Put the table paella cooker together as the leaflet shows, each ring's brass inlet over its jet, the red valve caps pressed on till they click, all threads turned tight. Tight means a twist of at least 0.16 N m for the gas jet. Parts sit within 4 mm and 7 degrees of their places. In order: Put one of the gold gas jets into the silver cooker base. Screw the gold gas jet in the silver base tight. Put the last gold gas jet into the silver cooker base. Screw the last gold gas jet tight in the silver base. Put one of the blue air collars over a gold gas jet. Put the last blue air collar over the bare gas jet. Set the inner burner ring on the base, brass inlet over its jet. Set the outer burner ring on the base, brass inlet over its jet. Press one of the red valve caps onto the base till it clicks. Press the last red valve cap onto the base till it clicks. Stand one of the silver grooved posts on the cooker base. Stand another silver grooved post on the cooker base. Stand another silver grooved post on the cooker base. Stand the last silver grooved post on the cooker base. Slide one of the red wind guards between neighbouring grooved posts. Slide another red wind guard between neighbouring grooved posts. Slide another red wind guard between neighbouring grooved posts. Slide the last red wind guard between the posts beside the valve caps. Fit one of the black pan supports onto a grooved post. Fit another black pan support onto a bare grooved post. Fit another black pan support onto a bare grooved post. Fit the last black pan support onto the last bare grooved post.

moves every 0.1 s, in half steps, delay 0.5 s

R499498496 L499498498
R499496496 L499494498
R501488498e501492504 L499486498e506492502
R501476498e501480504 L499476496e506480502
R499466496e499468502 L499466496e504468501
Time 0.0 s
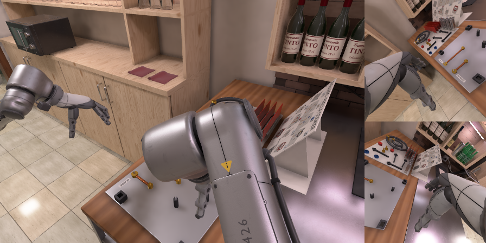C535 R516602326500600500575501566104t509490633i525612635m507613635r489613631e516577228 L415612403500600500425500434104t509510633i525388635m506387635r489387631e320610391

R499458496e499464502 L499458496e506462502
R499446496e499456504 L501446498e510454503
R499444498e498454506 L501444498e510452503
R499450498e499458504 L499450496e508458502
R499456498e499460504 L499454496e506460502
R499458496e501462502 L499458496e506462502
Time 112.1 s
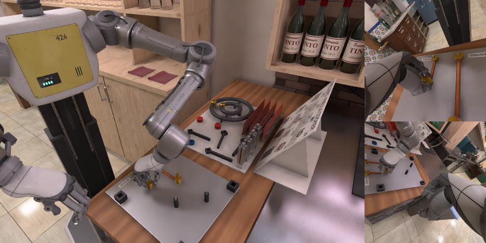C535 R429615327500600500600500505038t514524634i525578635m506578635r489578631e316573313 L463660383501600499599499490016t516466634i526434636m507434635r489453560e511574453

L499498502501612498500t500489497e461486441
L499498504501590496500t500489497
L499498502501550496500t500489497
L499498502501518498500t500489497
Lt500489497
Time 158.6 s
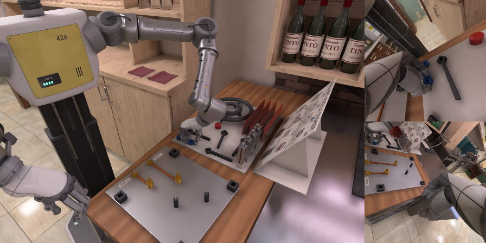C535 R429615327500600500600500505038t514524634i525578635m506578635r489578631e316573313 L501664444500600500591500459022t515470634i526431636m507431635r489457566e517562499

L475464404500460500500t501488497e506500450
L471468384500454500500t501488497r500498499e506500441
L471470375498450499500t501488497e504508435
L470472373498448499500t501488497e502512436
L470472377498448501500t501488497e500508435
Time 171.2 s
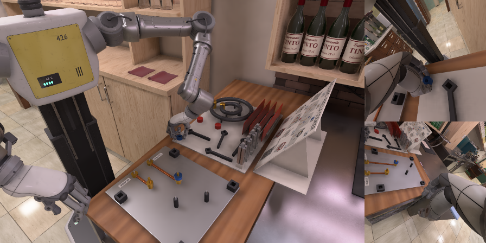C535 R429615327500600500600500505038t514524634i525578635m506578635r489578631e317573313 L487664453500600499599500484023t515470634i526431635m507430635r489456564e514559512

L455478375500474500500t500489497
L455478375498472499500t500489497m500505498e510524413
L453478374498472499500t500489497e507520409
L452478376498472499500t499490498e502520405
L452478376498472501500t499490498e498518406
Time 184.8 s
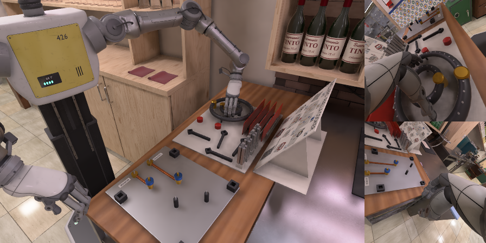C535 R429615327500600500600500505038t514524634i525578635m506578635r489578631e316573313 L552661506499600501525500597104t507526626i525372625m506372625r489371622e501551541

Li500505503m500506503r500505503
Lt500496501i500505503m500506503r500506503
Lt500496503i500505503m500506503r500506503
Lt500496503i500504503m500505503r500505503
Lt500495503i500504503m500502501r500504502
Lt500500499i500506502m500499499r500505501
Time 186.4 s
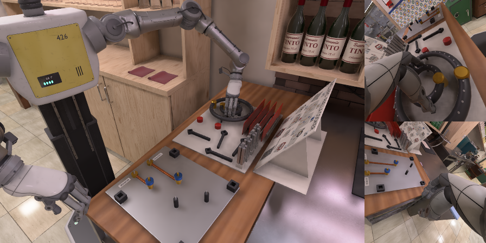C535 R429615327500600500600500505038t514524634i525578635m506578635r489578631e317573313 L552661506499600501525499597104t508515631i525386634m506384634r489387631e501551541

L497480497t499471503
L495458495t499472503i498519505m500513502
L488438482498504499500t499473503i498520505
L477432464500508500500t499473503
L461444431500516500500t499473503
L449464402500522500500t499473503
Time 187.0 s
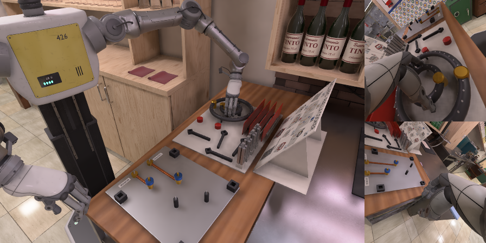C535 R429615327500600500600500505038t514524634i525578635m506578635r489578631e317573313 L552660506500600501525499597104t508514631i526385634m507383633r489386631e501550541

L441480386498524501500t499473503
L440486383498526501500t499473503
L437488384498526501500t499473503
L435488384500526500500t499473503
L435488384500526500500t498473503r501507502
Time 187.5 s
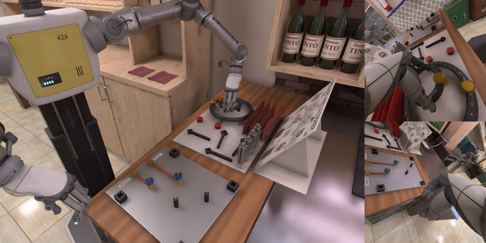C535 R429615327500600500600500505038t514524634i525578635m506578635r489578631e316573313 L548648499500600501530499595104t508514631i526385634m507383634r489385631e499540543

L436490382498526499500t498473503
L438492382498526499500t498473503
L438492382498526499500t498473503r500508502
L437492384498526501500t498474503e534546433
L437492384498526501500t498474503
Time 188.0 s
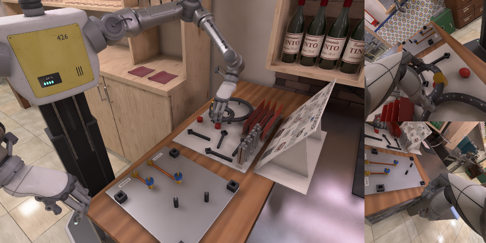C535 R429615327500600500600500505038t514524634i525578635m506578635r489578631e317573313 L534646469499600501551499586104t508513631i526385634m507383634r489385631e502542539

L437490384500526500500t498474503r501508502
L437490384500526500500t498474503
L437492384498524499500t498474503e524548394
L437492384498524499500t498474503e520538387
L437490384498526499500t498474503
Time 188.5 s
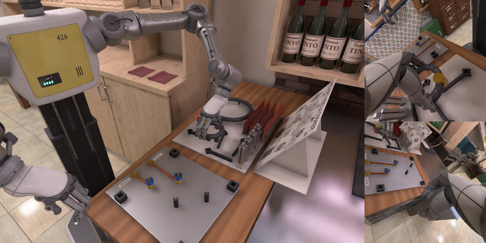C535 R429615327500600500600500505038t514524634i525578635m506578635r489578631e317573313 L519645439499600501570500572104t508514631i526385634m507383634r489386631e510553526

L437490386498526499500t498474503
L441492392498524499500t498474503
L447492402500522500500t498474503i498521505
L457494423500518500500t498474503e488516403
L466498445498514499500t498474503e488510426
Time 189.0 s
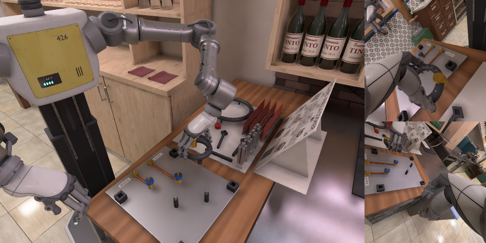C535 R429615327500600500600500505038t514524634i525578635m506578635r489578631e317573313 L503644409499600501584500554104t508514631i526385634m507383634r489386631e516565501

L480504467t498474503e491508452
L490506485498504499500t498474503
L497504497t497474503
L498502501t497474503
Lt497475503
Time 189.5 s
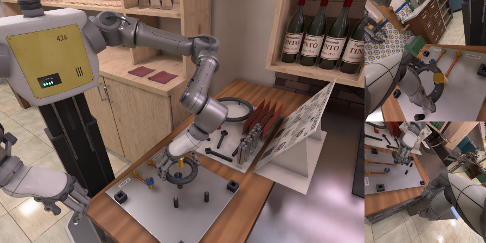C535 R429615327500600500600500505038t514524634i525578635m506578635r489578631e316573313 L490643383499600502593500536104t508514631i526385634m507383634r489386631e516572472

Lt497475503
Lt497475503
Lt497474503
Lt497474503
Lt497475503
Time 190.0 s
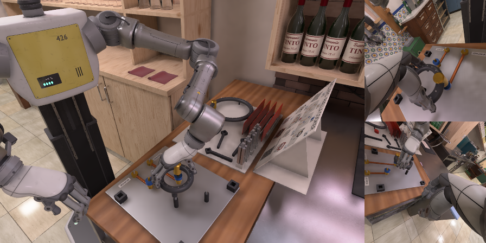C535 R429615327500600500600500505038t514524634i525578635m506578635r489578631e316573313 L487645378499600501595500532104t508514631i526385634m507383634r489386631e514574466

Lt497475503r501508502
Lt497475503
Lt497475503
Lt497475503
L499496504t497475503
Lt497475503
L499496504t497475503
L499496504t497475503
Lt497475503i497520505
Lt497475503
L499498502501500498500t497475503
L498504501t497475503
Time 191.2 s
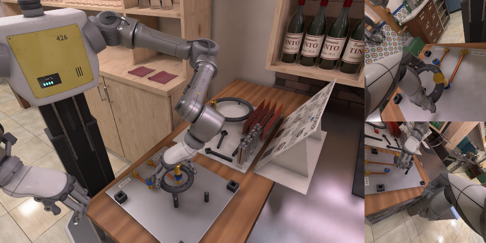C535 R429615327500600500600500505038t514524634i525578635m506578635r489578631e316573313 L487645378499600501595500532104t508514631i526385634m507383634r489386631e515574467

L498508501501498498500t497475503r502507501
L497508503t497475502m499512501
L497506503499500498500t497475502
L498508501t497475502
L499508502t497475503r501508502
L499508502t497476503i498521505
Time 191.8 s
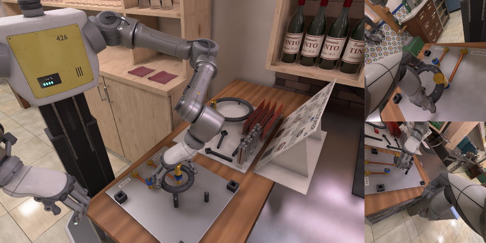C535 R429615327500600500600500505038t514524634i525578635m506578635r489578631e316573313 L488646378500600502595499532104t508515631i525386634m507384634r489387632e514574467

L498506501t497475503
L497506503t497475502m500512501
L499504504t497475503
L499496502t496475502
Lt496475502
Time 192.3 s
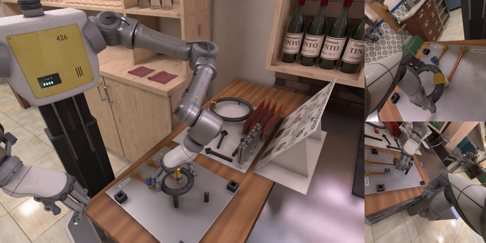C535 R429615327500600500600500505038t514524634i525578635m506578635r489578631e316573313 L487649378501600502595498532104t508514631i525385634m506383634r489386631e514576466

Lt496475502
Lt496476502
Lt496476502
Lt496476502
L497500503t496483503i498516504m500509501r501506501
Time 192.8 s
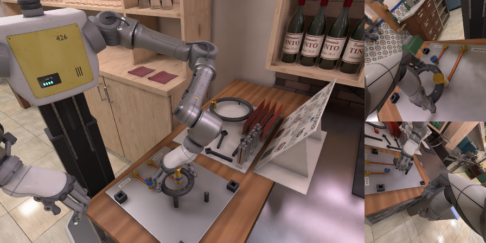C535 R429615327500600500600500505038t514524634i525578635m506578635r489578631e316573313 L487650378501600501595498532104t508515631i525386634m506384634r489387632e514576466

Lt499494502i499505502m500503501r500502500
Lt500500501i500499500m500499500r500499500
Lt500499500m500499499
Lt500498501i500498499m500498499r500498499
L501500502t500498501i500498499m500498499r500498499
Lt500501500i500495497m500497498r500496498
Lt500504497i500493496m500494496r500494496
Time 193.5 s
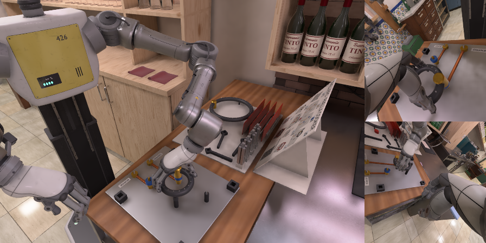C535 R429615327500600500600500505038t514524634i525578635m506578635r489578631e316573313 L487650378501600502595498532104t508516631i525386634m506384634r489387631e514576466

Lt499508494i500489491m500492494r500492495
Li500485486m500490492r500493494
Lt499505498i500490491r500492494
Li500497498m500497497r500495496
L498494501i500502503m500500501
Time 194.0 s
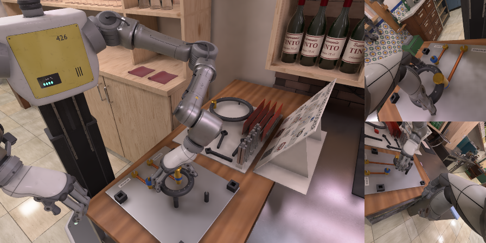C535 R429615327500600500600500505038t514524634i525578635m506578635r489578631e316573313 L487650378501600501595498532104t508518630i525384633m506381633r489384630e514576466

L499478502m500502502
L499462502m500502502
L499460502
L499468504
L499480504t500499500
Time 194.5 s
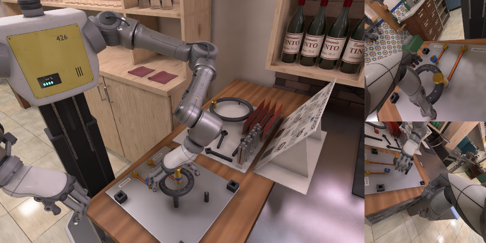C535 R429615327500600500600500505038t514524634i525578635m506578635r489578631e316573313 L487650378501600501595498532104t507525626i525369622m506370623r489372622e514576466

L498488501
L498494501
hold
L499496502
hold
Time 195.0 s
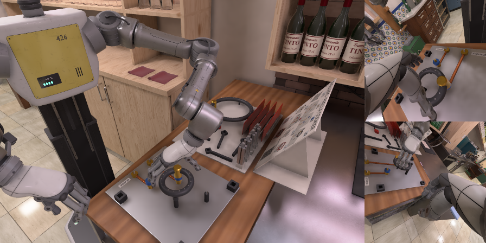C535 R429615327500600500600500505038t514524634i525578635m506578635r489578631e316573313 L487643378501600501595498532104t507526626i525372625m506372626r489372621e515573467

hold
hold
B500501504
B500505515
B500510531
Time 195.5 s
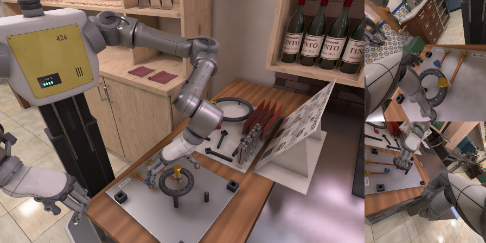C535 R429615327500600500600500505038t514524634i525578635m506578635r489578631e316573313 L487641378501600501595498532104t507525626i525372625m506372626r489372621e515572467

B499515547
B499519560
B499523568
B499524573
B498524573
B498522569
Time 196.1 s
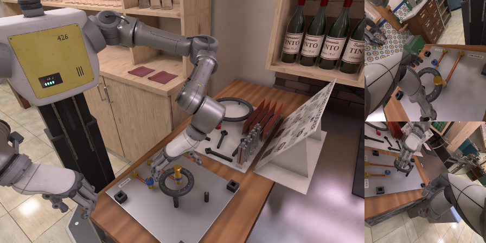C535 R435615330500600500600500509038t514524634i525578635m506578635r489578631e324573312 L491641384502600502593498536104t507525626i525372625m506372626r489371621e516572475

B498519560
B499515547
B500510531
hold
L495498495502500501500
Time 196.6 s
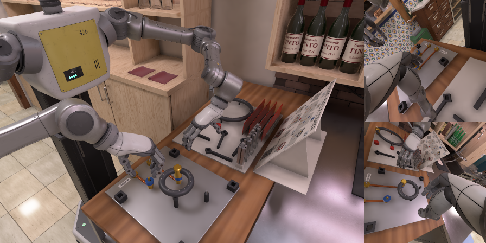C535 R472615360500600500595500532038t514524634i525578635m506578635r489578631e367573315 L514641425501600502582498557104t507525626i525372625m506372626r489371621e515572518

L495498495
hold
hold
hold
hold
